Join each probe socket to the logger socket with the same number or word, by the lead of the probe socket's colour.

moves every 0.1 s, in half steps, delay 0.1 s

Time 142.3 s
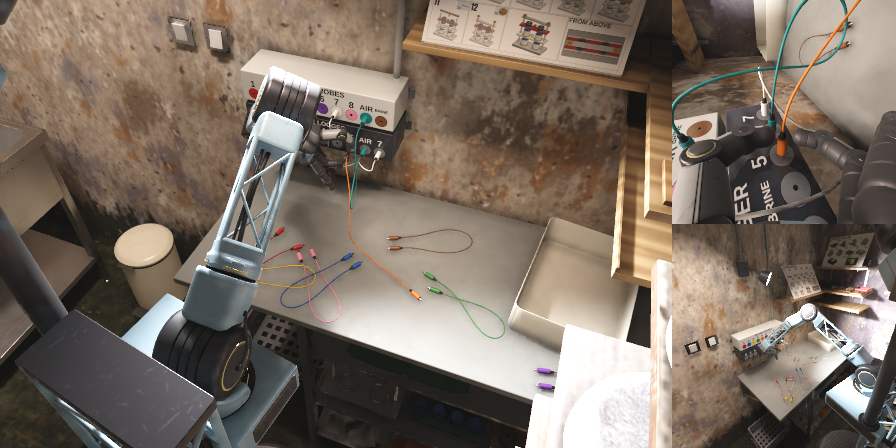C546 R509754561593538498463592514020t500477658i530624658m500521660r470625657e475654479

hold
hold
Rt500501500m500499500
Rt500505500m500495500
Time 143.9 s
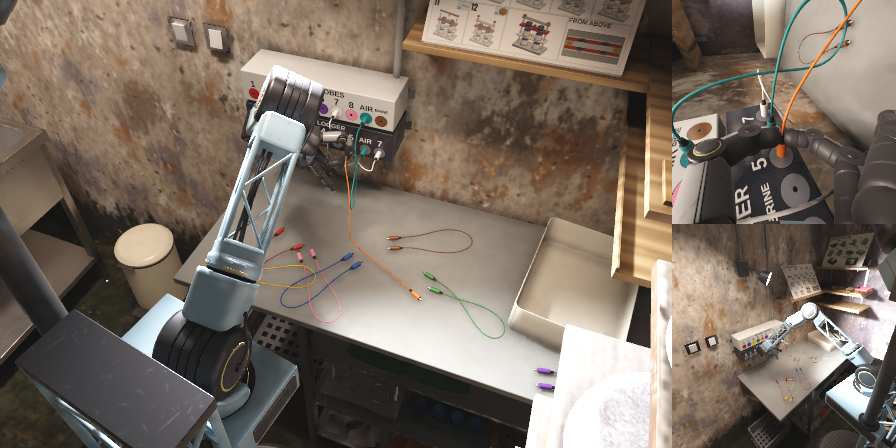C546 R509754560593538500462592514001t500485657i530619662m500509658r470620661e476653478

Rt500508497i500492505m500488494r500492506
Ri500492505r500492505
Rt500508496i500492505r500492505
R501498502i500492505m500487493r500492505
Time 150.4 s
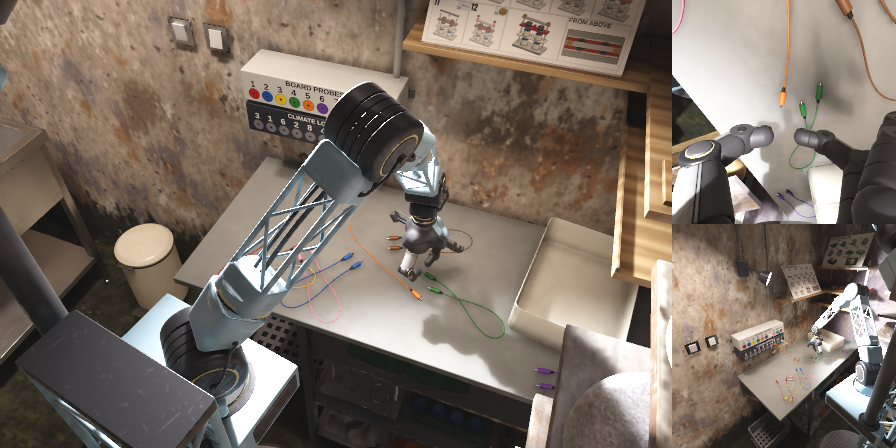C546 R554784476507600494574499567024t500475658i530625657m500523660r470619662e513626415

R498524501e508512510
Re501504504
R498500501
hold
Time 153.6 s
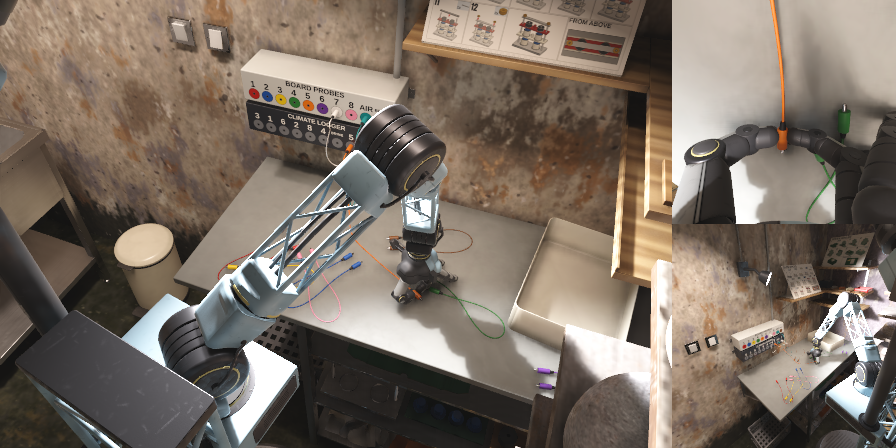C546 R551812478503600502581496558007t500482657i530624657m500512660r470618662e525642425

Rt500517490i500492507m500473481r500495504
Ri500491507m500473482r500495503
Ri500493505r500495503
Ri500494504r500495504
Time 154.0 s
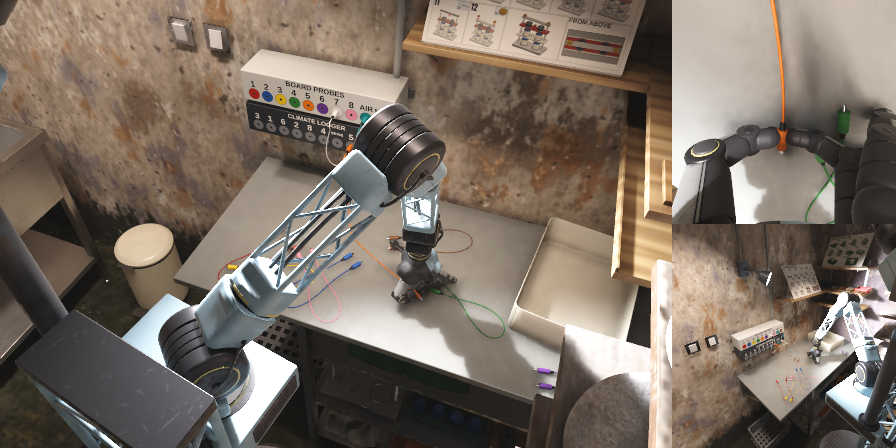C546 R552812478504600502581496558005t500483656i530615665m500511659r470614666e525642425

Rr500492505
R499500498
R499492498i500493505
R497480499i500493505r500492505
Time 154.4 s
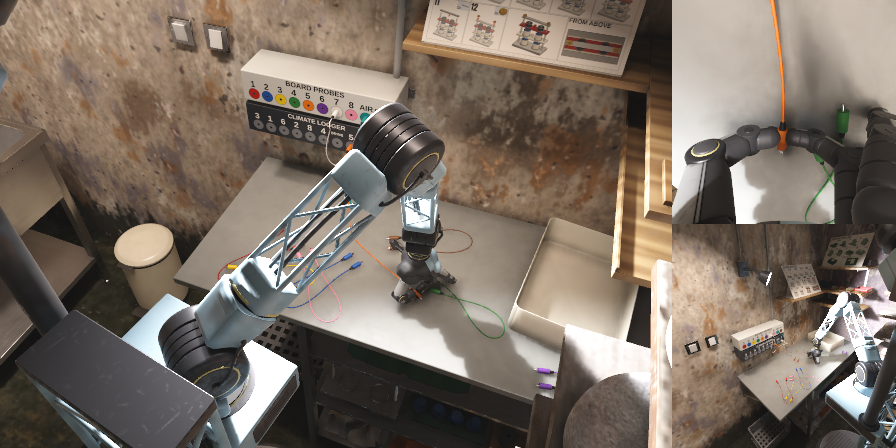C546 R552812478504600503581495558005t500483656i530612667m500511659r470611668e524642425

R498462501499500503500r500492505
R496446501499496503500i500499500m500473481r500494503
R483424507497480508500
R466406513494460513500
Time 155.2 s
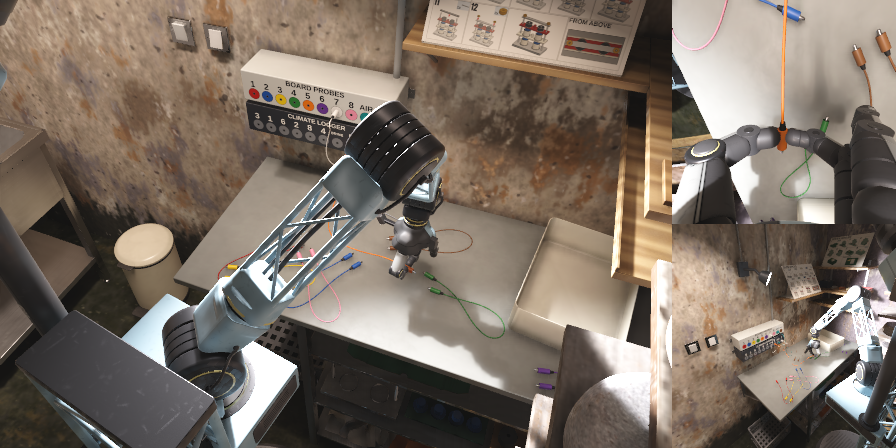C546 R542784481493600496553507584005t500483656i530601674m500511659r470598675e521630409

R421390529500432506500
R416394533507434502500
R410402539516436498500e447450463
R407408547525440499500e454456454
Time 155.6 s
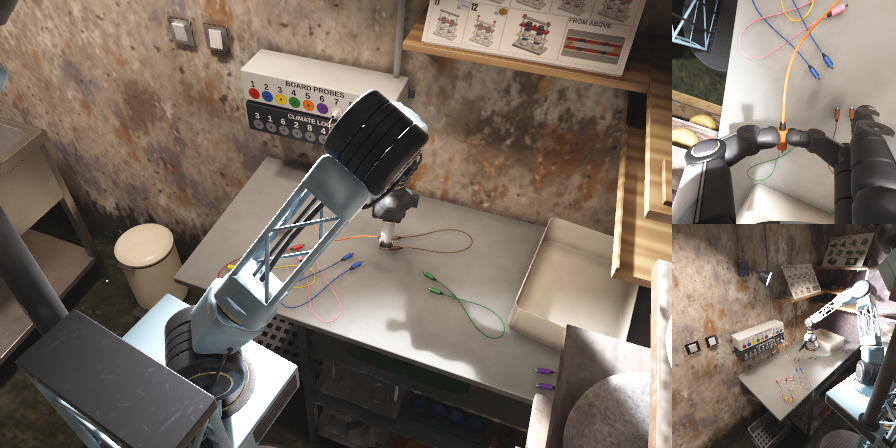C546 R527761487493600493507508599005t500483656i530601674m500511659r470594676e511621403

R404418557535446501500e463464444
R403428564545452504500e472474440
R405440571553456509500e498492434
R412448577559460514500
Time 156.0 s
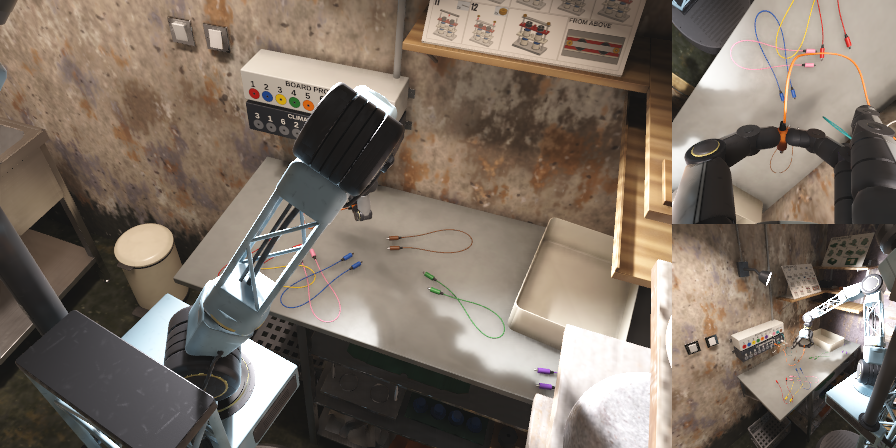C546 R507744499493599514468485593005t500483656i530601674m500511659r470594676e502612393

R423456577557466521500e570542443
R431460572555472526500e588560457
R440466566550476528500e600574470
R451474556541480527500e602586482
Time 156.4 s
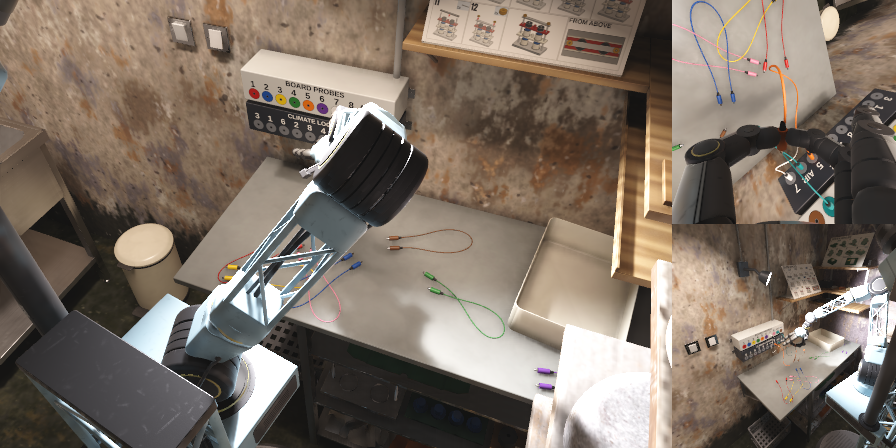C546 R490734515475585546451448570005t500483656i530601674m500511659r470594676e512618383

R459480550534482526500e600594493
R459482548532482526500e599602500
R460484546529484525500e595610508
R465486542527484526500e591618512
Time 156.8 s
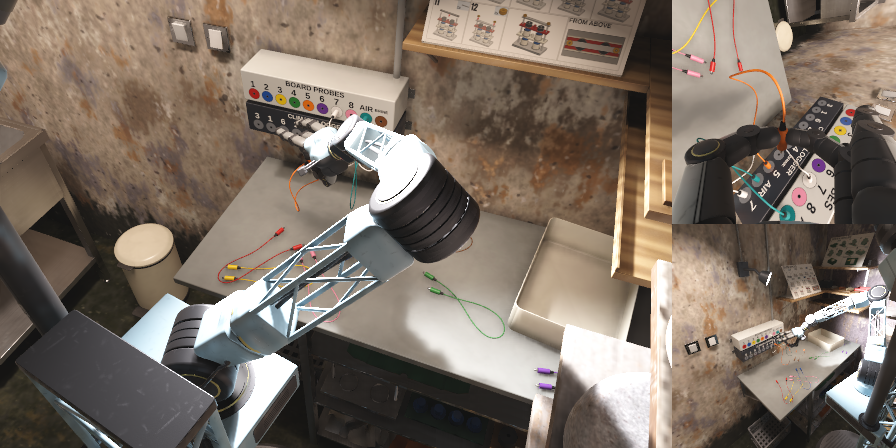C546 R479728526454565560454425547005t500483656i530601674m500511659r470594676e531635381

R468488538525486525500e584624517
R468488538525486525500e575626522
R468490538523486525500e567630530
R468490540522486528500e559636537
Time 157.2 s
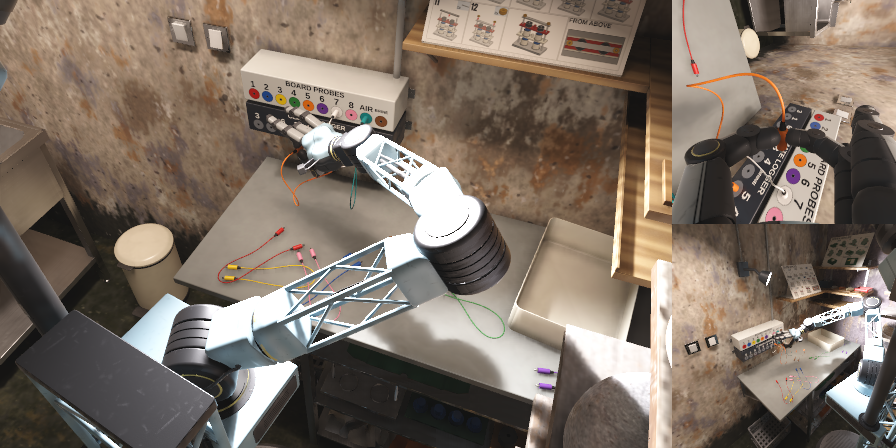C546 R472725535438545564464411528005t500483656i530601674m500511659r470594676e547658385

R467490541522486528500e549634543
R467490541522486528500e538632548
R476498548518488523500e524618557
R502516572510492515500e511592571
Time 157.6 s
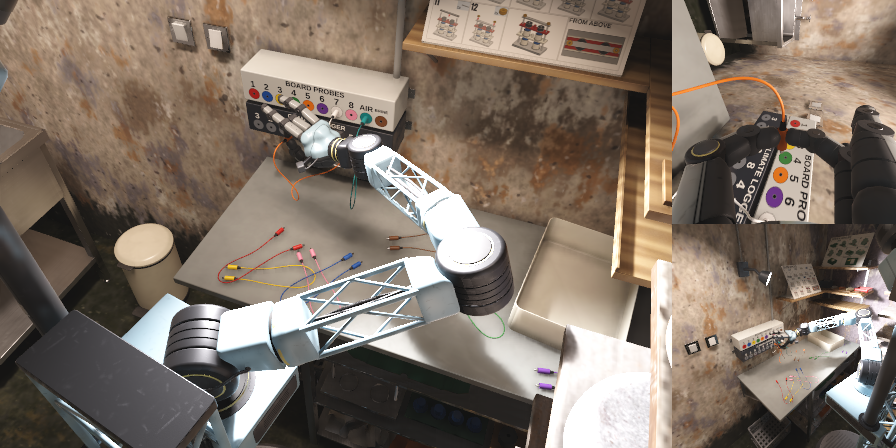C546 R465722543425522562480403511005t500483656i530601674m500511659r470594676e557684394

R524528589e498562578
R532528586e491534570
R527518569e489516554
R521508550e490508540
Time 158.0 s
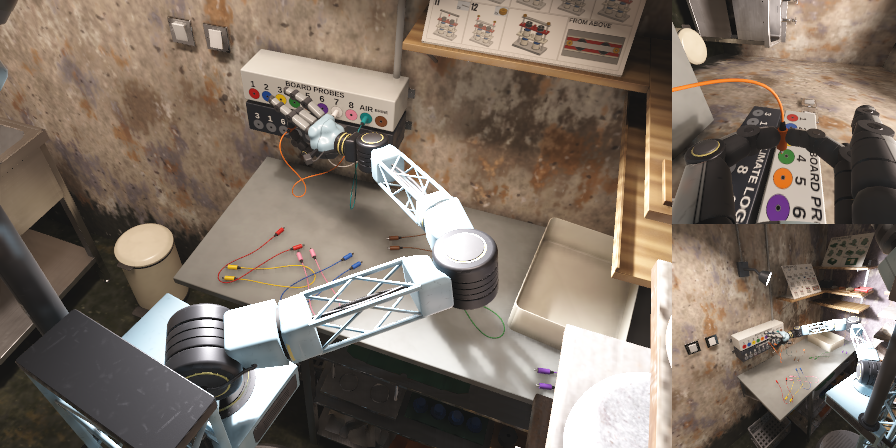C546 R467726559421514560487401506005t500483656i530601674m500511659r470594676e557698409

R515504533e493504526
R508500516e496500512
Re499500503
hold
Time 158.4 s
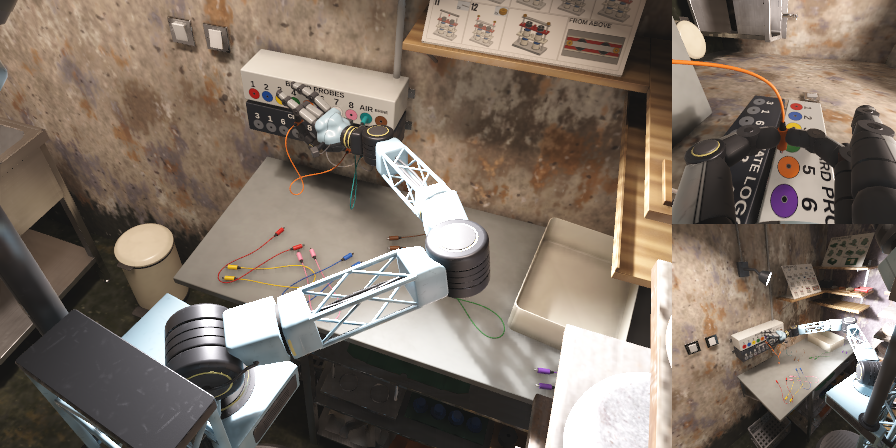C546 R471728567421514560487401506005t500483656i530601674m500511659r470594676e556700415

hold
R504492509501502502500
R509484518
R512482525498500501500e490478519
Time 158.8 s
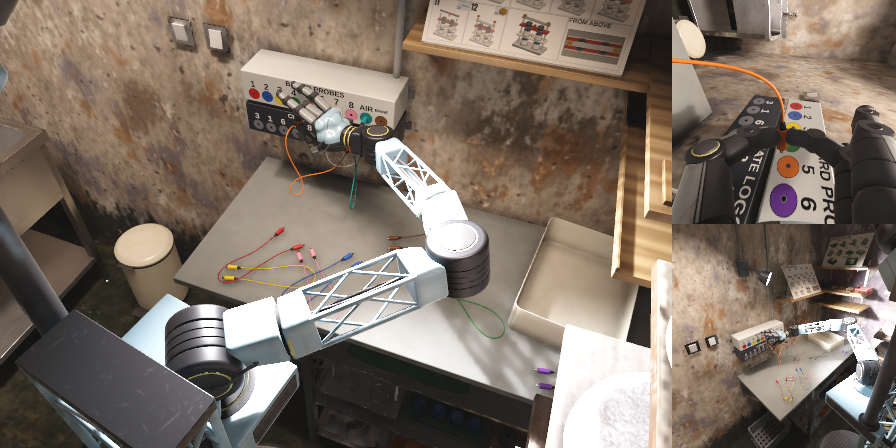C546 R471727568422514561487401506005t500483656i530601674m500511659r470594676e556700415

R511486528
R508492525
R506498521500502500500t500518490m500472480
R504498516
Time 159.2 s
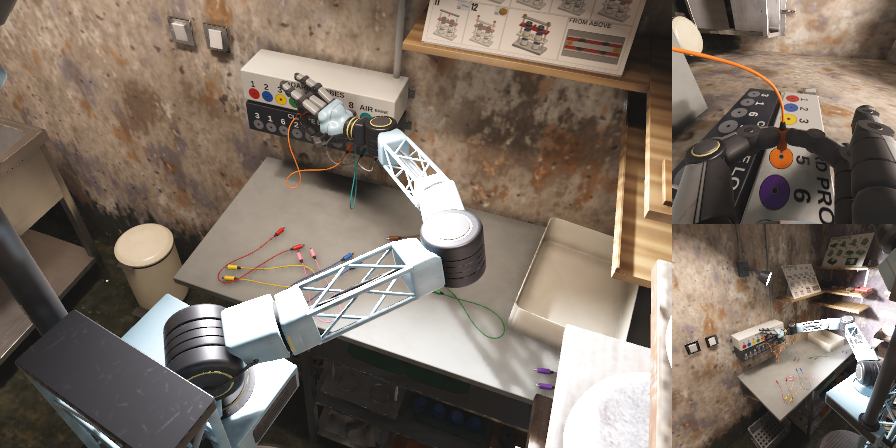C546 R473724573422514561487401507005t500483656i530601674m500511659r470594676e554697420

R502498512
R500498511
R497500510
R495500510
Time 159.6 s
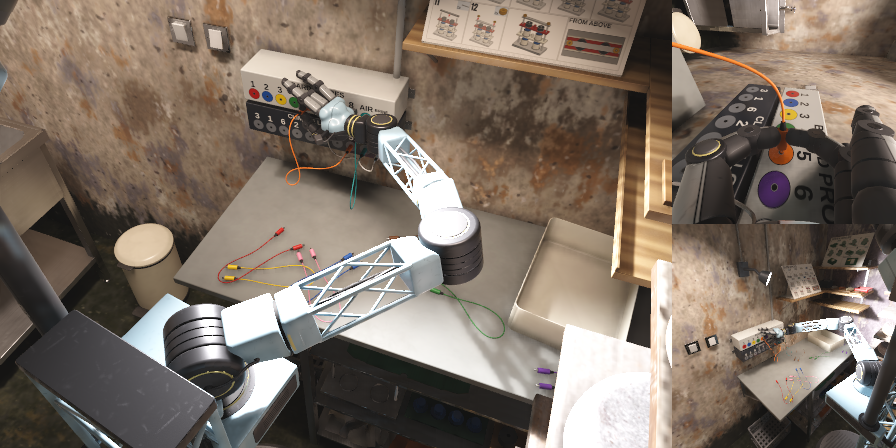C546 R474724576422514561488401506004t500484657i530601674m500511659r470594676e553698422

R498500511
R500500511
R504498509
R509498507499502498500
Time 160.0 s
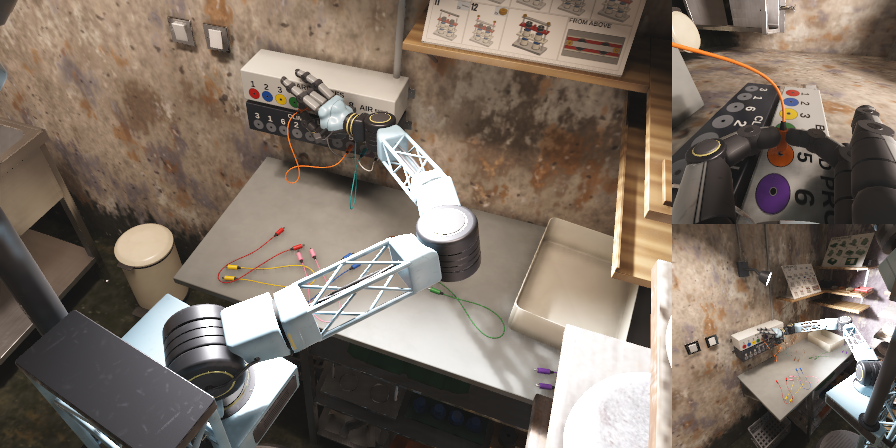C546 R473724578422514561488401507004t500484657i530601674m500511659r470594676e552698424

R513498506499504498500
R515496505502506499500
R517496506502506499500
R516498507
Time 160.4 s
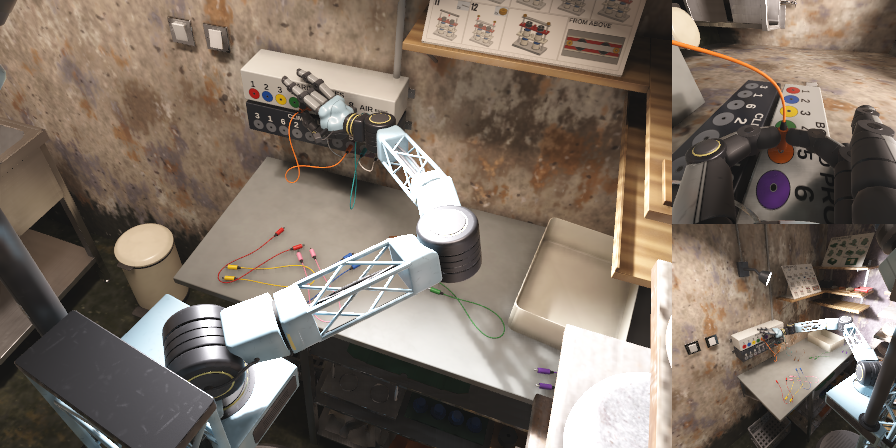C546 R474724578424514563488401507004t500484657i530601674m500511659r470594676e553698423

R512498508499502498500
hold
hold
R506498504
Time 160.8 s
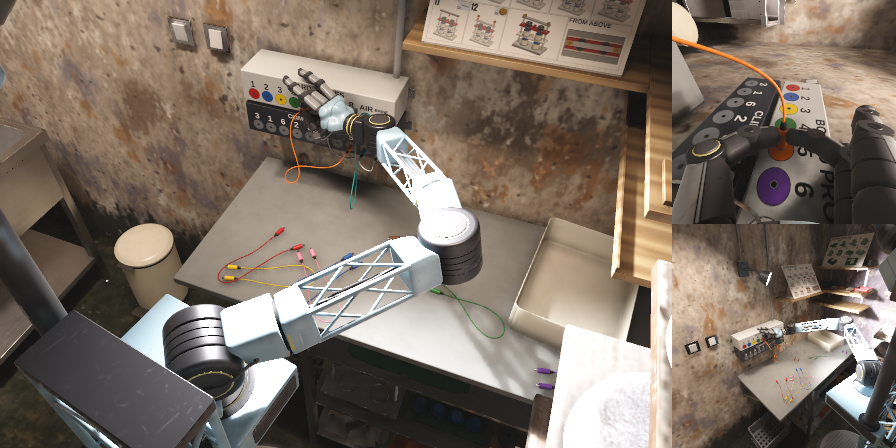C546 R475724578425514565488401507004t500484657i530601674m500511659r470594676e553698422

R500498500500500500500i500506497m500472480r500501500
R498498501t500512493m500479487r500508497
Rt500502498i500512492m500496496r500521488
R503498501502500499500t500494501i500515489m500508500r500522487
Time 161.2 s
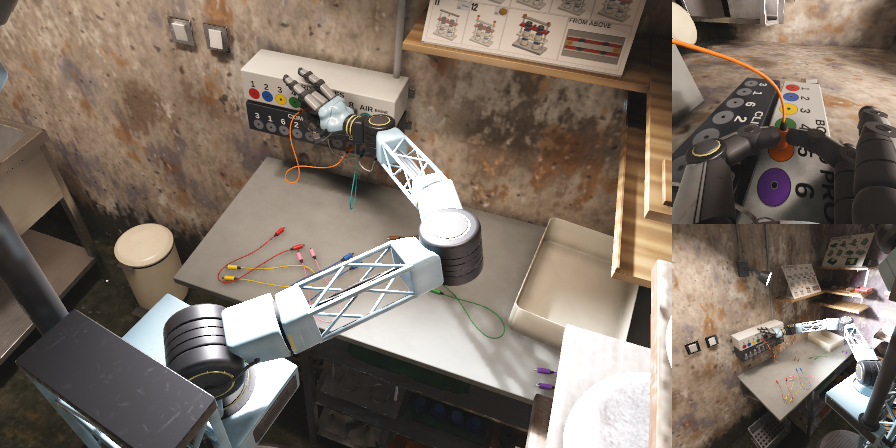C546 R475724578425513565489401507005t500483657i530605672m500511660r470598674e553698422

Rt500494501m500510500r500520487
Rt500494501i500508493m500510501r500514489
Rt500495501i500508493m500505501
Rr500503497
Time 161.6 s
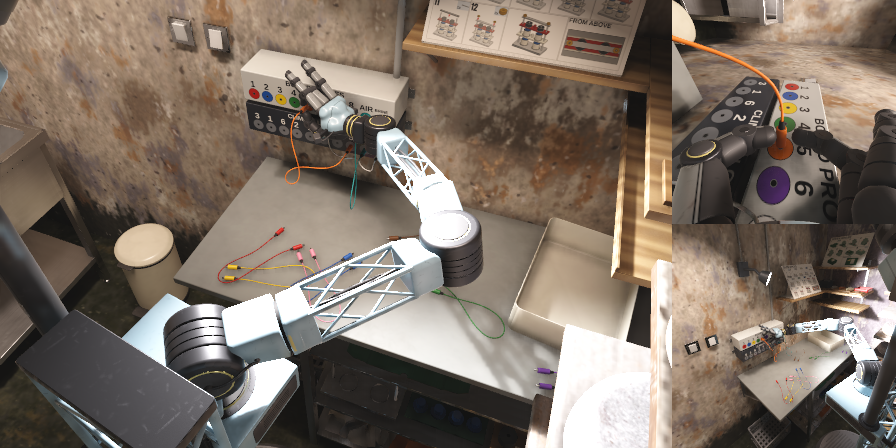C546 R475724578425512565489401506020t500478658i530619662m500521660r470622659e553699422

Rm500499500r500503497
Rr500503497
hold
hold
R495502491500502500500t500501500r500503497
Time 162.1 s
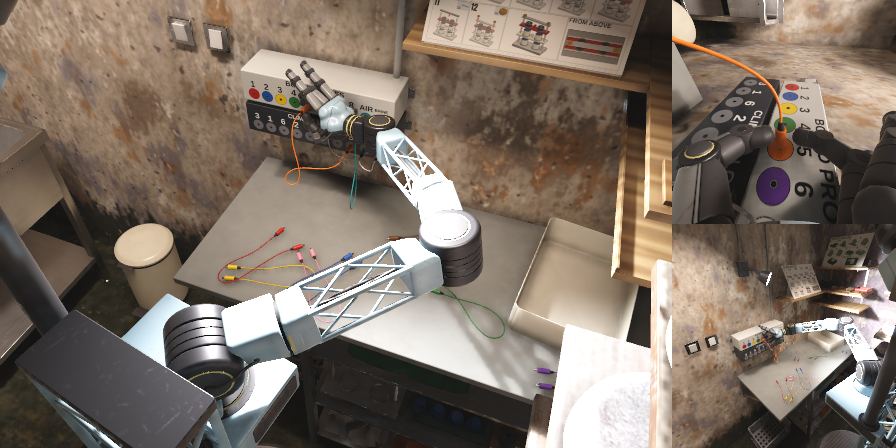C546 R475724578425513565489401506022t500475658i530624657m500521660r470619662e553699422

R488504485502504499500r500503497
R487504484501506497500r500506494
R490502485501506497500t500501500
Rt500501500
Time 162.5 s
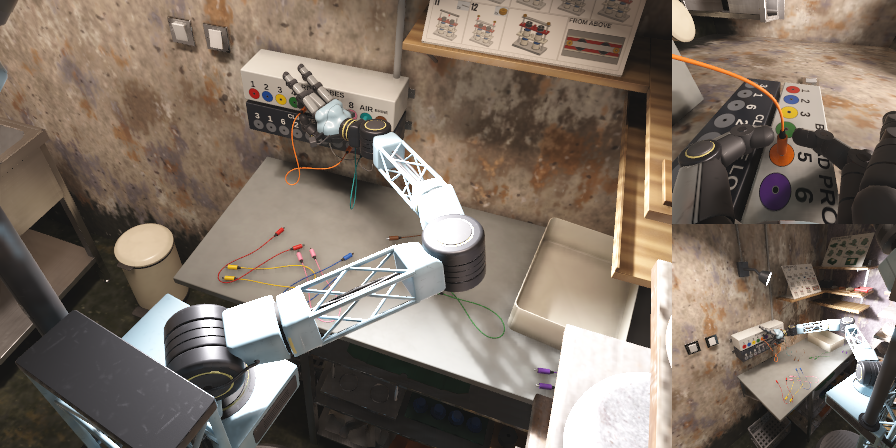C546 R473725576428513568488401506021t500476658i530624657m500521660r470618663e554700419

R499500496t500501500
hold
Rt500503500m500497500
Rt500505500m500495500
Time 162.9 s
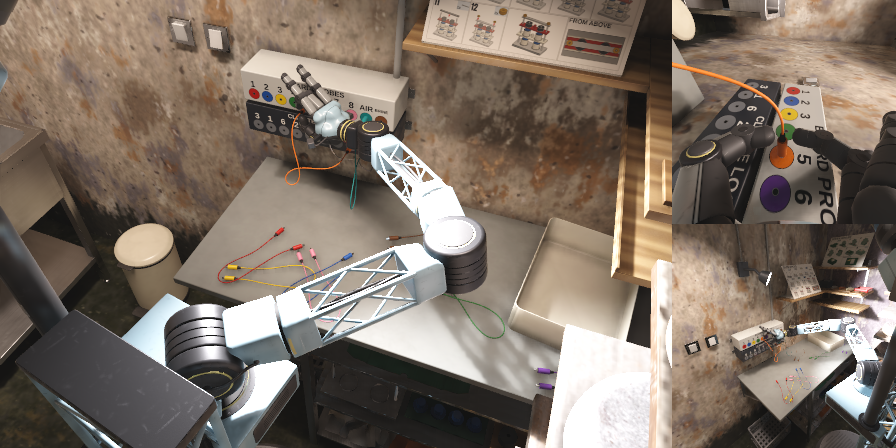C546 R472725575428513568488401505021t500477658i530624657m500520660r470619662e555700418

hold
Rt500504500m500495500
Rt500504500m500495500
Rm500495500
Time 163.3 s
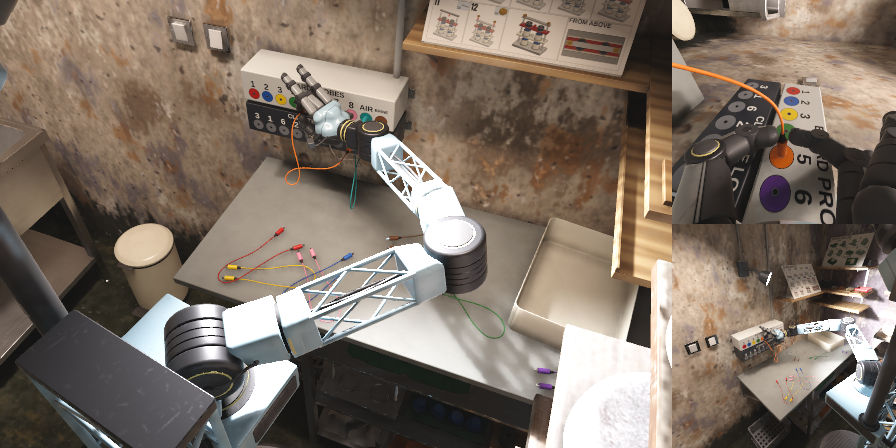C546 R472725575428513568488401505011t500481658i530624657m500515660r470619662e555700418

Rt500504500m500495500
Rt500499499m500495500
Rt500502498m500496498r500505495
Rt500508494i500495504m500487491r500502498
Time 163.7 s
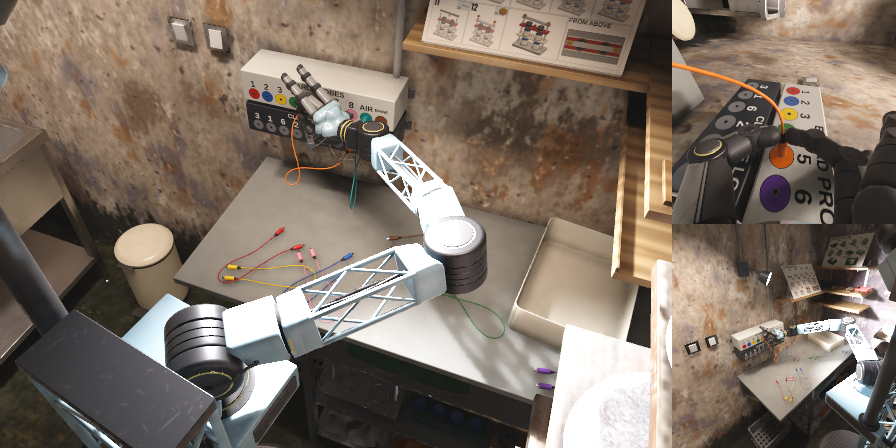C546 R473725575428513568488401505005t500483658i530624657m500511661r470619662e555700418

Rt500515491i500493506m500480485r500499501
Rt500517490i500493506m500476483r500495504
Rt500513493i500492506m500480488r500493505
Rt500509496i500492506m500485492r500491506
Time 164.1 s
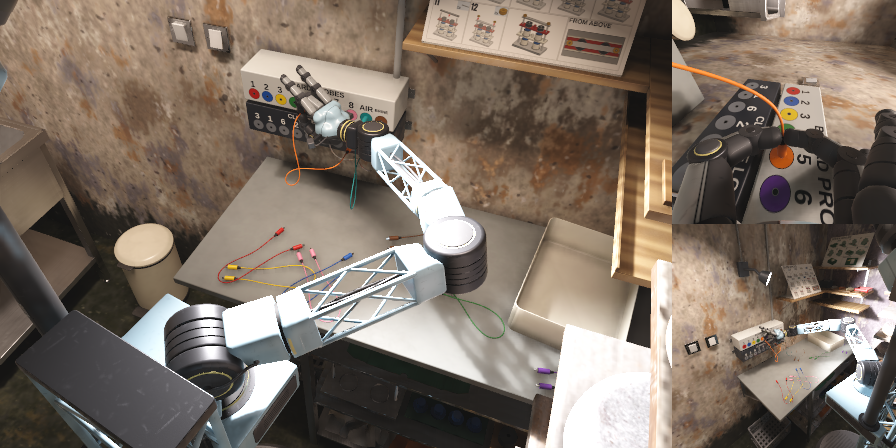C546 R472725575428513568488401505000t500486656i530618663m500509658r470615665e555700418

Rt500507497i500492506m500488494r500493505
Rt500508496i500492505m500487493r500493504
Ri500492505
R502500499i500492505r500498501
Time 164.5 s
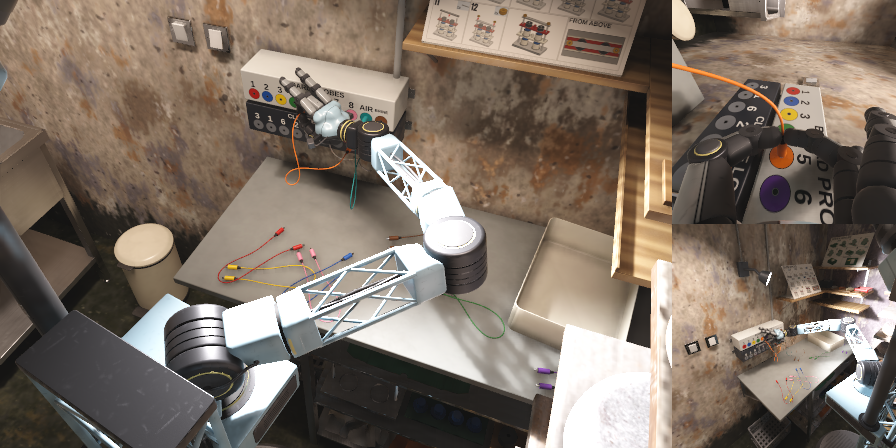C546 R472725575428513568488401505001t500485657i530608670m500509659r470606672e555700418

R508498499i500492505r500497502
R513498499r500496502
R512498504t500509495i500497501m500486492r500497502
R509500507t500511494m500483490
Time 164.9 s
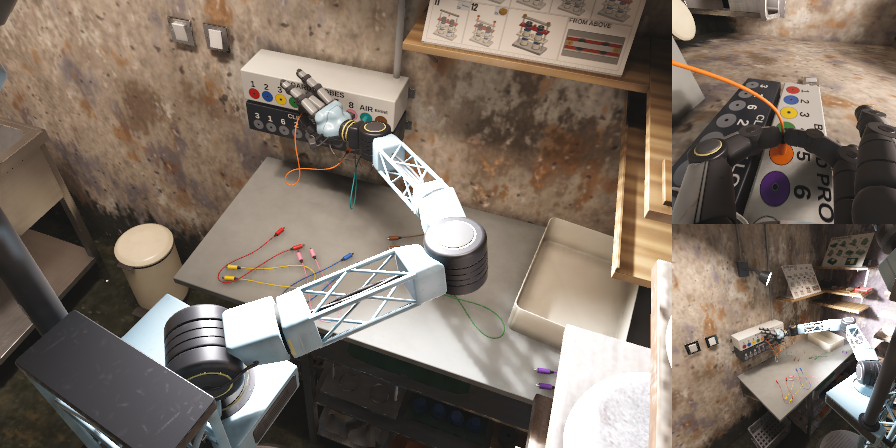C546 R474724574428513568488401505001t500485657i530600675m500509659r470601674e555699417

R507500512t500513493m500480488r500499500
R508500514t500515491i500497501m500477485r500500499
R510500515t500516490i500496502m500475483
R508500516t500518489i500496502m500473480r500497501
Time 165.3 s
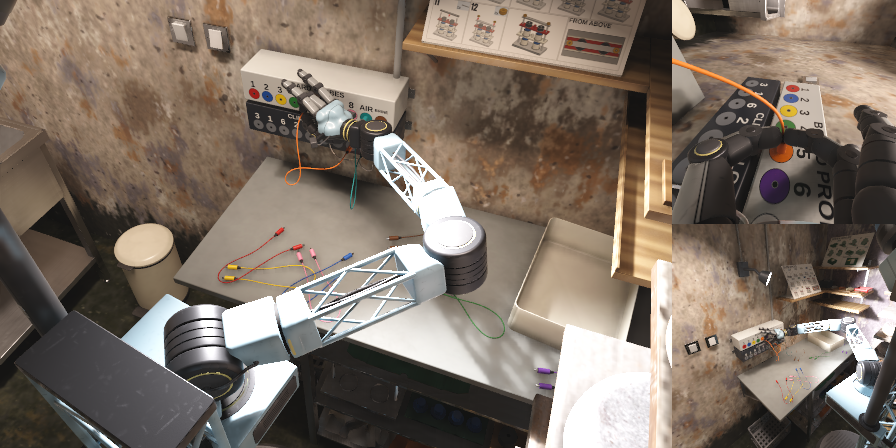C546 R474724575428513568488401505000t500486657i530598675m500509659r470600674e555699418

R510500513i500497501r500495502
R511500517r500494503
R514500518m500473481
R514500520
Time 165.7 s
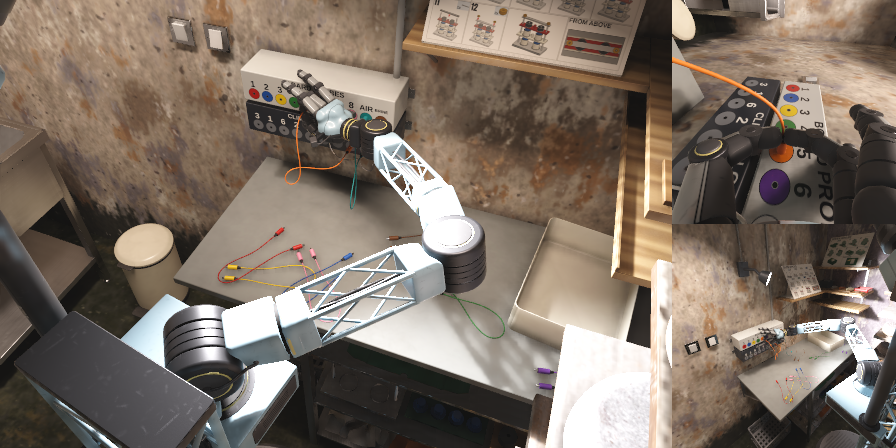C546 R474724576428513568488401506000t500486656i530594676m500509659r470596676e555700418

hold
R514500520
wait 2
R506500510500500500500
R500500500t500517490i500501500
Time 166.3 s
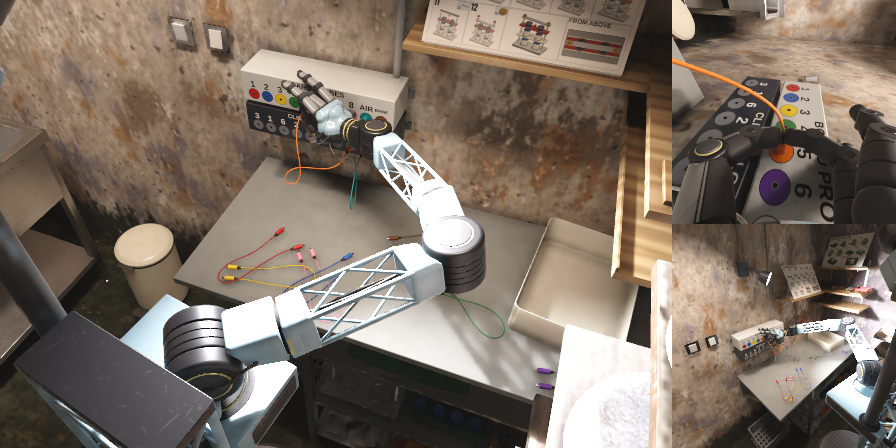C546 R474724576428513568488401506000t500486656i530594676m500509659r470595676e555700419

R498500501t500511493i500508496m500482487r500508496
R500498500499498498500t500499499i500517491m500499497r500517491
Rt500490502i500526484m500512501r500523486
R501500502t500489502i500522486m500514501r500520486
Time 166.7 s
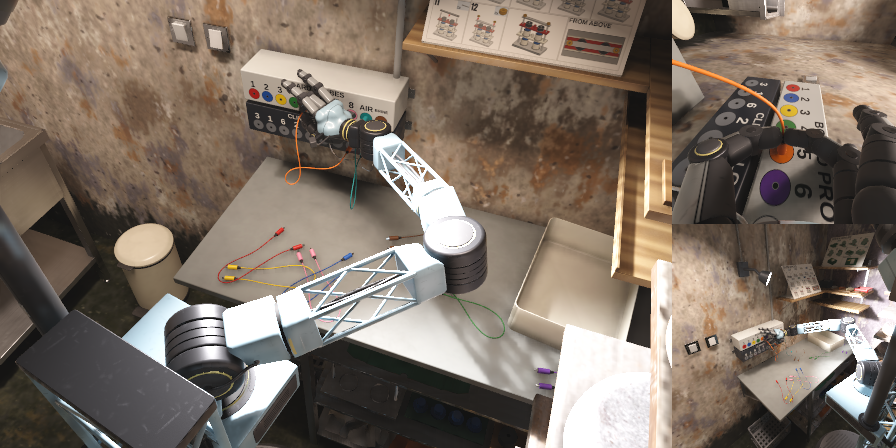C546 R474724576428513569488401506001t500485657i530601673m500510659r470601673e555699418

Rt500489502i500515488m500515502r500514489
Rt500494500m500507501r500509492
Rt500498500i500504496m500501501
Ri500503497m500499500
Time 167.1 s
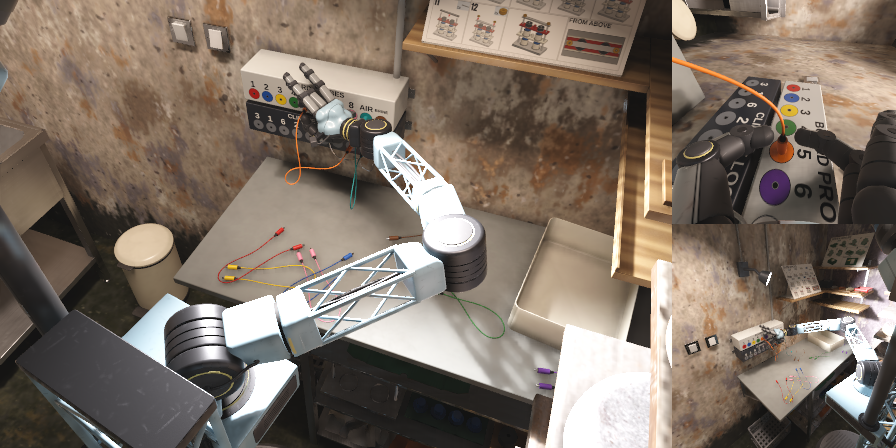C546 R474724576428513568487401506026t500475658i530621661m500524660r470622659e555699418

Rt500501500i500503497
Rm500499500
Ri500503497
Ri500503497
R501498497i500503497
R507498480i500503497
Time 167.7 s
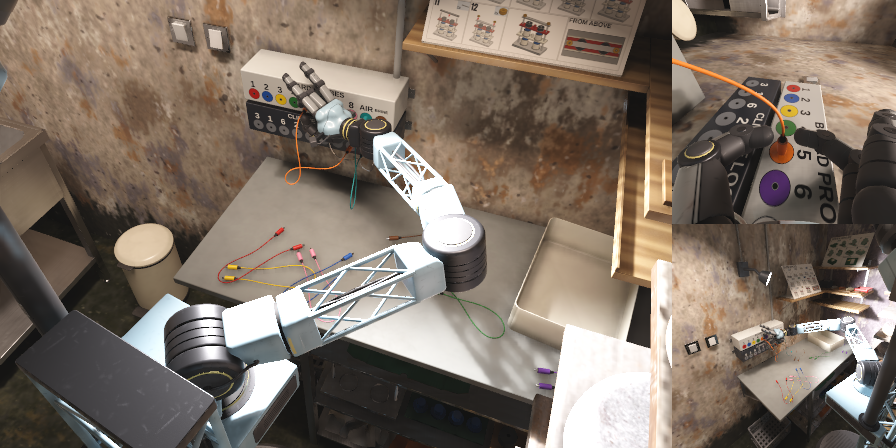C546 R474724576428513568487401506024t500475658i530618663m500523660r470624657e554699418

R512496459i500504497
R505490429
R486482404
R465470383i500505496
